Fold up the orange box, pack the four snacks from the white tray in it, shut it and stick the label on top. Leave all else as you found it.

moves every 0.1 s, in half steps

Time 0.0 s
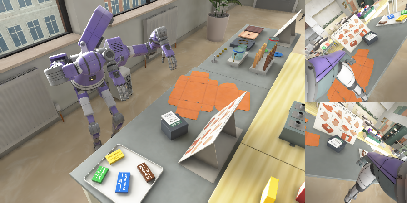C538 R450678500500600500550500414096t515488623i521606624m504606625r487607622e373634481 L521675574500600500449500586096t515512623i521394624m504394625r487393622e490677647

hold
R500494500 L500494500
R500480502e500492502 L500482502e505494492
R500464502e500482502 L500464502e507486487
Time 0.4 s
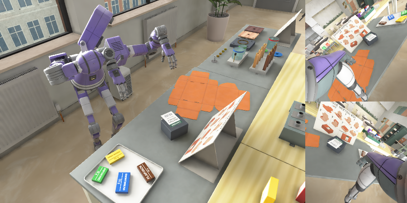C538 R450675500500600500550500414096t515488623i521606624m504606625r487607622e373633481 L521672575500600500449500586096t515512623i521394624m504394625r487393622e491676646

R500452502e499468506 L500452500e509470487
R500450500e497464506 L498450500500500500500e507464489
R500456500498500500500e497464506 L498456500e505464492
R500460498e497466506 L500460500e503464494
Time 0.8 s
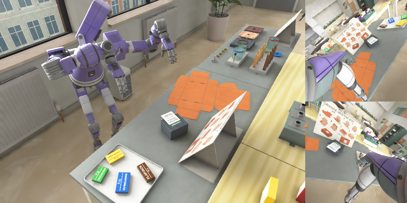C538 R450664500500600499550499414096t515488623i521606624m504606625r487607622e373626483 L520662575500600500449500586096t515512623i521394624m504394625r487393622e492669643

R500460498500500500500e496466504 L502460498e502464496
R500460500e496464504 L500460498e503464494
R500462500e498464504 L500462498e503466494
R500472500e498470502 L500472500e501474494
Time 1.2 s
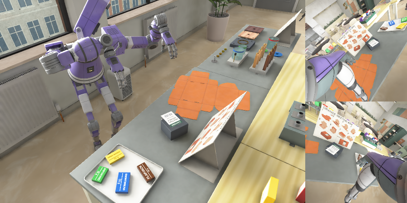C538 R450656500500600500550500414096t515488623i521606624m504606625r487607622e373618484 L521653574500600500449500586096t515512623i521394624m504394625r487393622e493661642

R500488498 L502486500e501490492
hold
R500502500502500500500
hold
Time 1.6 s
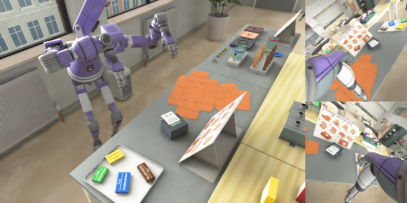C538 R450655500500600500550500414096t515488623i521606624m504606625r487607622e372616484 L521653574500600500449500586096t515512623i521394624m504394625r487393622e493660641

hold
hold
B500502502
B501505505
B502509509
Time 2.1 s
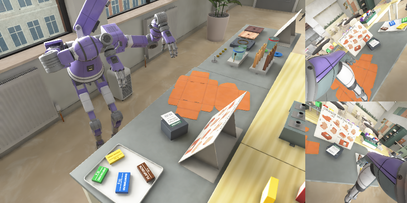C538 R452655501500600500551500414096t515488623i521606624m504606625r487607622e374616484 L521652576500600500449500586096t515512623i521394624m504394625r487393622e494660642

B502513513
B503517517
B503521521
B504525524
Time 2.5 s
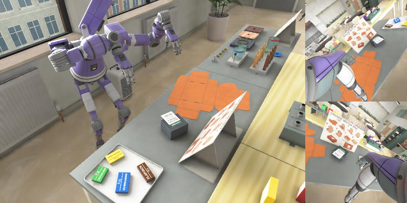C538 R463655507500600500555500417096t515488623i521606624m504606625r487607622e386616487 L529652585500600500445500583096t515512623i521394624m504394625r487393622e498660650

B504527527
B505530530
B505532533
B505534534
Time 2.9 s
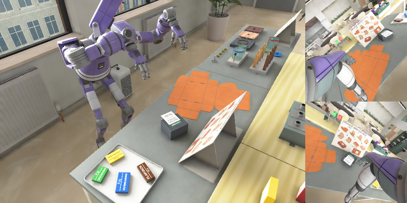C538 R482655520500600500562500422096t515488623i521606624m504606625r487607622e407616493 L541652604500600500437500578096t515512623i521394624m504394625r487393622e504660666

B505537537
B505538538
B506538539
B506538538
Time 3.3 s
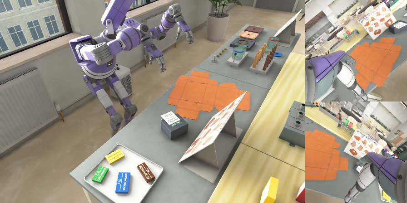C538 R505655539500600500571500429096t515488623i521606624m504606625r487607622e434616503 L555653629500600499429500570096t515512623i521394624m504394625r487393622e511660686

B506539539
B505538538
B505537537
B505536536
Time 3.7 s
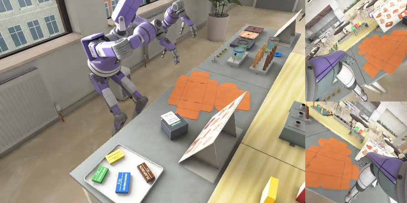C538 R526655561500600500578500438096t515488623i521606624m504606625r487607622e459616517 L565652656500600499421500562096t515512623i521394624m504394625r487393622e515660708

B505534534
B505532532
B505528529
B504526526
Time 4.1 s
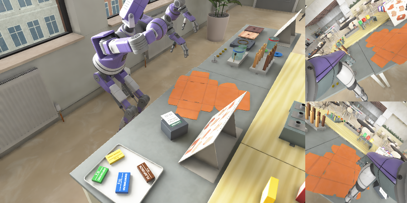C538 R542655581500600500584500446096t515488623i521606624m504606625r487607622e480616531 L571652679500600499416500554096t515512623i521394624m504394625r487393622e516660726

B503522522
B503518518
L498500498 B503515515
B502511511
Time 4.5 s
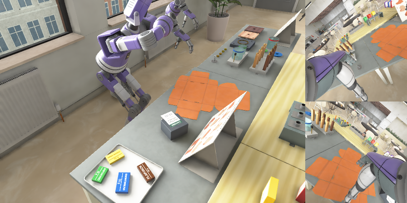C538 R550655593500600500587500450096t515488623i521606624m504606625r487607622e491616541 L573652693500600499413501549096t515512623i521394624m504394625r487393622e516660738

B501507507
hold
hold
hold
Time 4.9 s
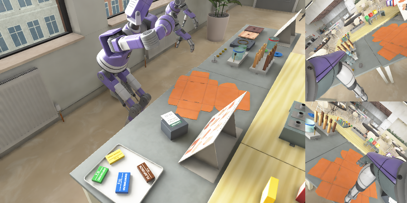C538 R552655597500600500588500452096t515488623i521606624m504606625r487607622e494616543 L574652697500600499412500548096t515512623i521394624m504394625r487393622e516660740

hold
hold
hold
R500502502502500500500
R497506506506500503500
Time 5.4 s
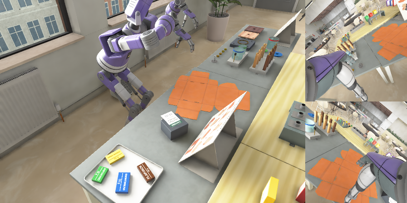C538 R552655597500600501588500452096t515488623i521606624m504606625r487607622e494616543 L574652697500600500412500548096t515512623i521394624m504394625r487393622e516660740

R493510513512500505500e498504496
R490514521519500508500e497504494
R485518529525502512500e497508492
R481520536533502517500e499514492
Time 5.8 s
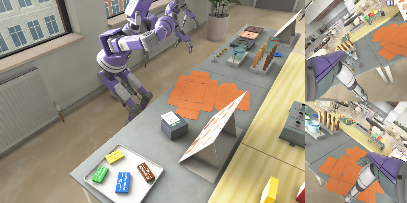C538 R550658601495599512587510452096t515488623i521606624m504606625r487607622e493618542 L574652697500600500412500548096t515512623i521394624m504394625r487393622e516660740

R476520544540504520500e495514488
R471518552548508522500e495516488
R467510559554510527500e491516483
R466498565560514529500e491518483
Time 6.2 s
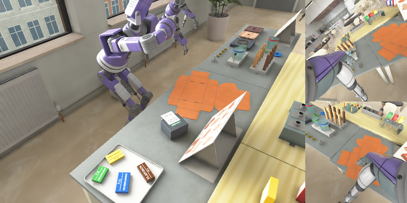C538 R543661614480586547580542458096t515488623i521606624m504606625r487607622e492621539 L574652697500600500412500548096t515512623i521394624m504394625r487393622e516660740

R464488569567518536500e492528481
R466472569571524540500e490528481 Le500500500
R474454564574528545500e488528481 Le500500500
R483438555578532551500e488528479
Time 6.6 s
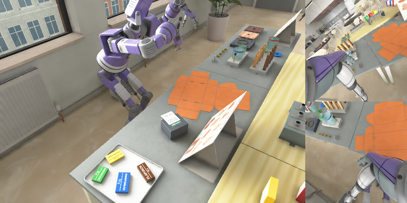C538 R536656629472550582560575474096t515488623i521606624m504606625r487607622e490626535 L574652697500600500412500548096t515512623i521394624m504394625r487393622e516660740

R498424542579538559500e486532479
R516410527583542565500e484532479
R534406507584546572500e482534478
R552412484582548577500e480534478
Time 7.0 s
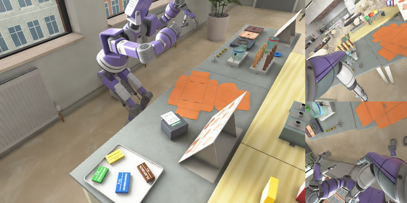C538 R538636638492485599518597516096t515488623i521606624m504606625r487607622e487632531 L574652697500600500412500548096t515512623i521394624m504394625r487393622e516660740

R572420460583550584500e482540480
R588436435583550588500e480538480
R596464412581550589500e476536480
R601492396580550595500e475534482
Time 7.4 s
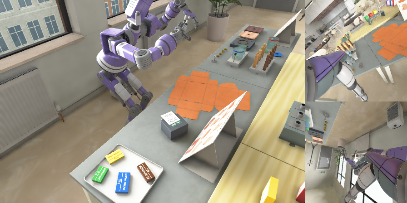C538 R560618623558445560477560576096t515488623i521606624m504606625r487607622e482640526 L574652697500600499412500548096t515512623i521394624m504394625r487393622e516660740

R596526386578548597500e475536484
R587558381576548597500e472534481
R568586384574546597500
R550612390572544599500
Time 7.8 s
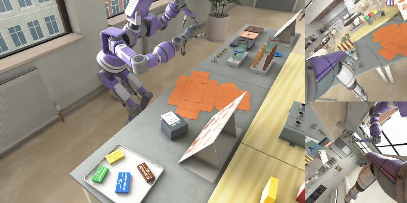C538 R578628600597478514486500599096t515488623i521606624m504606625r487607622e477647523 L574653697500600500412500548096t515512623i521394624m504394625r487393622e516660740

R527620396570542594500
R507616400569540588500e469532487
R487600398565540580500e463540487
R468594387558542573500e451546486
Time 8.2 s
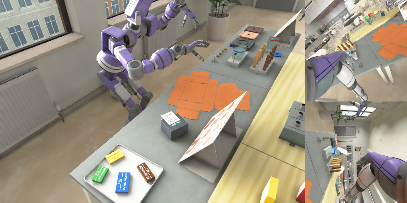C538 R583655576589545490532455584096t515488623i521606624m504606625r487607622e470654520 L574652697500600500412500548096t515512623i521394624m504394625r487393622e516660740

R445596377545538564500e437550484
R426596379531532557500e427548484
R413594392522524552500e427540488
R409578416518516548500e433526490
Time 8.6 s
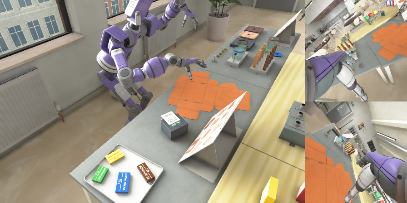C538 R566679548551585491575461553096t515488623i521606624m504606625r487607622e455664517 L574652697500600499412500548096t515512623i521394624m504394625r487393622e516660740

R408566432516512544500e436522492
R412554446515508537500e444518495
R421540459511504531500e452510498
R429530468510502527500e460506499
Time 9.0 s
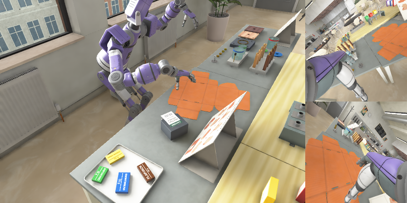C538 R545692536524597499587478544096t515488623i521606624m504606625r487607622e442667515 L574652697500600499412500548096t515512623i521394624m504394625r487393622e516660740

R442522479508500521500e468504499
R453516486507498517500e476502500
R467510489505498512500e484500499
R481506492
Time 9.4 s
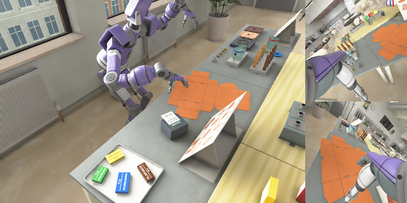C538 R534696532512599505589487544096t515488623i521606624m504606625r487607622e436668515 L574652697500600500412500548096t515512623i521394624m504394625r487393622e516660740

R494502497502500502500
hold
hold
hold
L502504496500502500500
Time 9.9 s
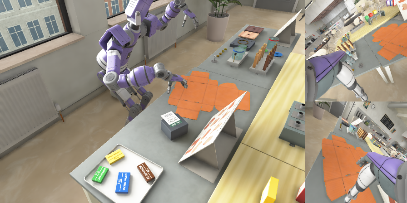C538 R533696532511599506589488544096t515488623i521606624m504606625r487607622e436668515 L574652697500600500412500548096t515512623i521394624m504394625r487393622e516660740

L505508490498504500500
L509514485498506502500e505510494
L512520479498510502500e509510491
L517524471496514502500e511510491
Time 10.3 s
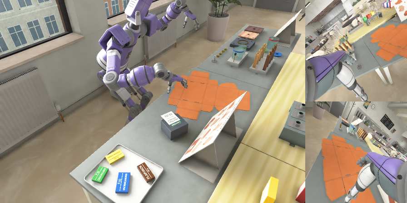C538 R533696532511599506589488544096t515488623i521606624m504606625r487607622e436667515 L575655694500600499414500551096t515512623i521394624m504394625r487393622e517661739

L519530464494518501500e513516487
L520532456494518501500e515518485
L521536448494520501500e518516483
L521542440494524501500e520520480
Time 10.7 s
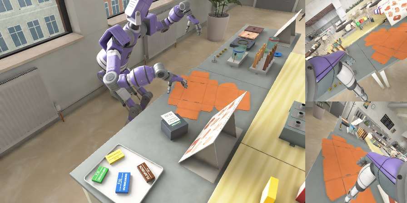C538 R533696532511599506589488544096t515488623i521606624m504606625r487607622e436668515 L580662684497600495423501563096t515512623i521394624m504394625r487393622e520664736

L520544431492526499500e522520476
L519544425492526499500e524520474
L515546419492528499500e529518470
L513546415492530497500e529518468
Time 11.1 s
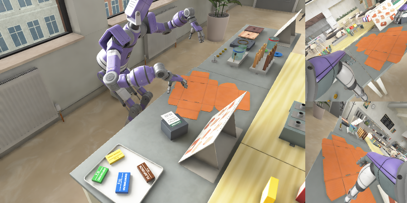C538 R533696532511599506589488544096t515488623i521606624m504606625r487607622e436668515 L584672668495599490437504577096t515512623i521394624m504394625r487393622e526668730

L510544413492530495500e529516466
L506542408494530495500e531510467
L502542410494528495500e531508465
L497540415495526493500e527506468
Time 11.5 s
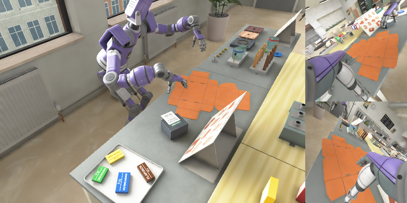C538 R533696532511599506589488544096t515488623i521606624m504606625r487607622e436668515 L585682649495599488456509589096t515512623i521394624m504394625r487393622e533670723

L495538419497526494500e527502470
L493534425499524494500e527498470
L490532431499522494500e522496474
L491530441499520494500e520494476
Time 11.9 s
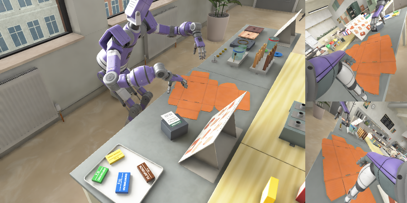C538 R533696532511599506589488544096t515488623i521606624m504606625r487607622e436668515 L584689632497599488473511596096t515512623i521394624m504394625r487393622e539670716

L490526449499518494500e518494479
L490524457499516494500e516494481
L491520465501512494500e513494485
L494514475500510496500e509496489
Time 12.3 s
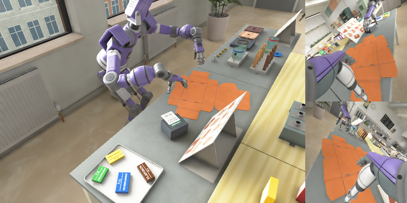C538 R533696532511599506589488544096t515488623i521606624m504606625r487607622e436668515 L582695623500599488485512598096t515512623i521394624m504394625r487393622e542668712

L496510482500508496500e507496491
L497506490e505496494
L498504496
hold
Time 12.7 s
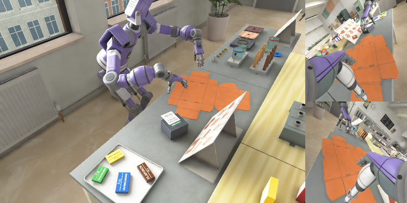C538 R533696532511599506589488544096t515488623i521606624m504606625r487607622e436668515 L581696620501599488489512599096t515512623i521394624m504394625r487393622e543668711

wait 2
Li499500500m500513500r500505501
Li496500500m500539491r500528499
Li495500500m501557468r501560478
Li495500500m502547453r502559452
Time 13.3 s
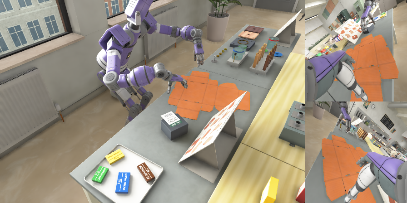C538 R533696532511599506589488544096t515488623i521606624m504606625r487607622e436668515 L581696620501599488489512599084t515512623i518394624m504433615r486425619e543668711

Lm502524459r504535447
Lr502508469
Lr500501490
Lr500500496
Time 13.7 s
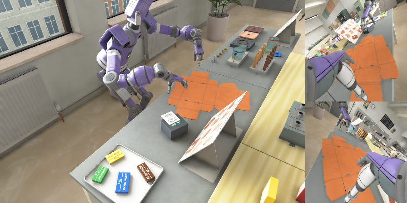C538 R533696532511599506589488544096t515488623i521606624m504606625r487607622e436668515 L581696620501599488489512599072t515512623i515395624m506457575r490460570e543668711

hold
hold
hold
Rm500497500
Ri498500500m500480498r500487501
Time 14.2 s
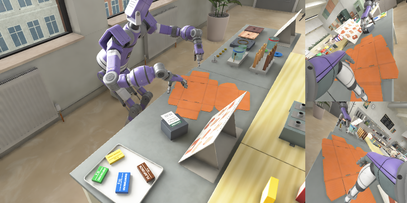C538 R533696532511599506589488544096t515488623i521606624m504606625r487607622e436668515 L581696620501599488489512599072t515512623i515395624m506457575r490460566e543668711

Ri496500500m500453483r500460494
Ri495500500m502444459r502439468
Rm502460454r503448451
Ri498500500m502484466r503475452
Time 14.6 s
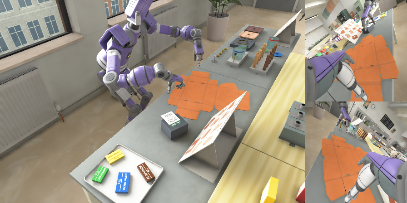C538 R533696532511599506589488544072t515488623i516604624m506545583r490541584e436668515 L581696620501599488489512599072t515512623i515395624m506457575r490460566e543668711

hold
Rr500501491
Rr500500497
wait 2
R500506500t500502501i500498501 L498504500t500498501i500508502
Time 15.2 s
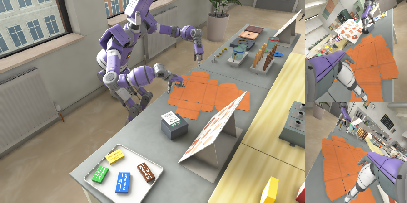C538 R533696532511599506589488544072t515488623i516606624m506544574r490540566e436668515 L581696620501599488489512599072t515512623i515395624m506457575r490460566e543668711

R502512498500498500500t500507501i500493501 L494510497500498500500t500493502i500513502
R503518494500496500500t500512501i500489501 L490518495500496500500t500488501i500516497
R505524492500496500500t500514501i500488501 L486526495500496500500t500487501i500512494
R505528494500494500500i499487492 L484528495500496500500t500490500i500510487
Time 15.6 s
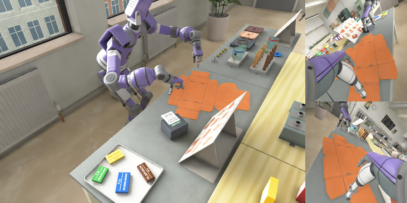C538 R534700531511599506588488546056t515498625i516594625m506544574r490540566e437669516 L579700619502599488487512598052t515502625i515413622m506457575r490460566e542669712

R505528494500494500500i500487487 L484528495500494500500i501511485
R505528492500494500500t500501497i501488483 L482528494500494500500t500499497i501509489
R505528492500496500500t500504493i501491489 L484528495500494500500t500495493i500503495
R505530492498496500500t500510486i500497495 L484528495500494500500t500490485i500502499
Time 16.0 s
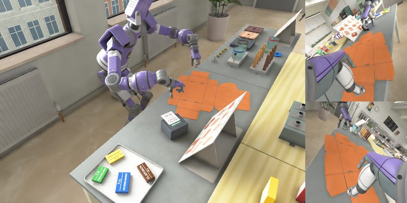C538 R535706530511599507586488550040t516505623i516577609m506544574r490540566e438672517 L576706618502599488483512598040t515495623i516424608m506457575r490460566e540671713

R503528492498494500500t500511484i500498499 L484528495500494500500t500489484
R503528492500494500500t500509489 L485528493500496500500t500491490
R505528492500494500500t500504503i501492498m500500499r500500499 L485530493500496500500t500495503i501507498m500500498r500500499
R505530492500494500500t500497503i500499500m500499500r500500501 L484530495500494500500t500503502i500500499m500499500r501500500
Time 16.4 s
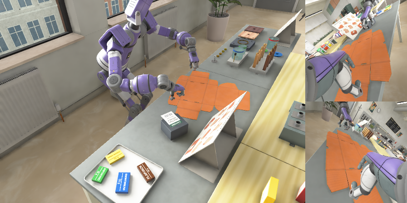C538 R536712528510599506584488554027t516517610i516574607m506544574r490540566e440674518 L573712617503599488479512597026t515483610i516426607m506457574r490460566e538674713

R505530492500496500500t500500499i500499500 L482528494500494500500t500501500i500501500r501500500
R505528492500496500500t501509493i501494498m500500498r500500499 L484526495500494500500t501493495i501505498m500500499r500500498
R505524494500494500500t500499496i500502500m500501500r499500500 L486526495500494500500t501484494i502513495m500500497r499500497
R503520494t500500497r499500500 L488522495t500502498i499497501m500501500r499500501
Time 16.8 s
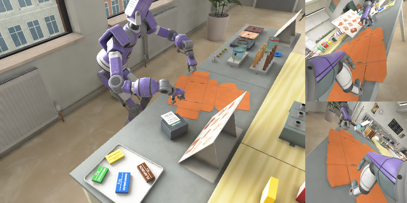C538 R537718527510599507582488556021t516520608i517570606m506543573r490540566e442676520 L570717616503599488475512596022t516480609i517430606m506456573r490460565e536677714

R502514496500498500500m500500501r500500501 L490514497500498500500t500503498i499493502r500500502
L496506500t500507499i498490503m500500502
R500502500 Lt500502499
Lt500501500
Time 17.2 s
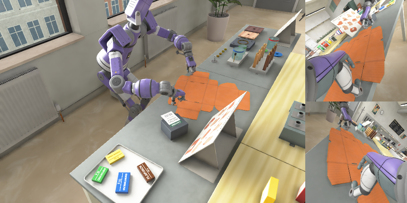C538 R537720526510599507581488558026t516518606i516575607m506544574r490540566e443677520 L568720615503599488474512596025t516481606i516425607m506457574r490460566e536678714

hold
L500502500
R500510500 L500510500
R500520498 L500522500
R500530500 L500530498
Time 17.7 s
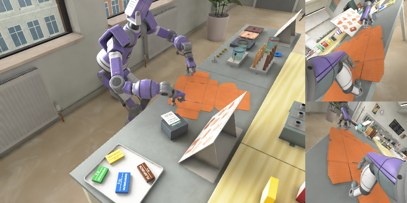C538 R537722526510599507581488558026t516518606i516575607m506544574r490540566e443678520 L568722615503599489473512596026t516481607i516425607m506456574r490460566e535679713

R502532502 L500534496
R508526505 L503528492
R512516505 L505516488
R511508509 L507506487
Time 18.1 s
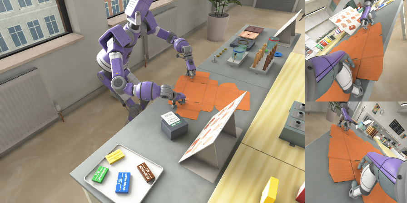C538 R538727527510599507581488558027t516518606i516575607m506544574r490540566e444680522 L569727614503599488473512596026t516481606i516425607m506456574r490460566e535681711

R507508517500502500500t501500500 L507506491500502500500
R494508526500506500500 L506506499498506500500
R481508532500508500500t503501500 L505506508498510502500
R472508540502510500500 L503508514500512502500t501500500
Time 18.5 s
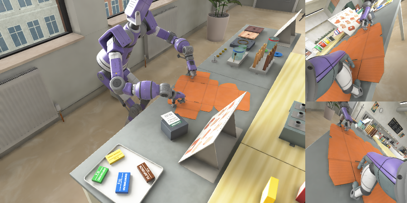C538 R538727529510599506583488555027t513518606i516575607m506544574r490540566e441680522 L570727613503599488476512596026t515482606i516425607m506456574r490460566e536681711

R468508541502512500500t505501500 L501508516500512500500
R468508543502512500500t506501500 L499506516498512500500
R470508542502512500500t507501500 L499506516498510502500t503500500
R477508536504510500500t508501500e470492495 L499508512500508502500
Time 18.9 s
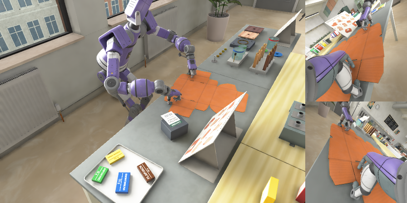C538 R531727537511599504587488547026t513518606i516575607m506544574r490540566e432680521 L571727617502599488486512598026t514482606i516425607m506456574r490460566e536679713

R484506527504506500500t508501500e480494496 L497508508500506500500t504500500e501492506
R490506519
Rt508501500 Lt505500500
hold
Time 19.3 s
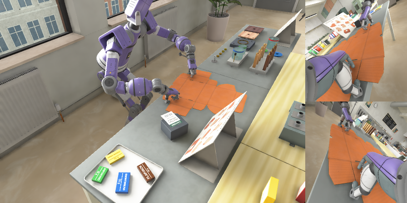C538 R528727539511599505588488545027t514518606i516575607m506544574r490540566e429678520 L571727619502599488489512599026t514482606i516425607m506456574r490460566e536677714

Rt509502500
Lt505500500
R495508506 L494506503
R490506501 L493506509
R482500494 L492500517t505500500
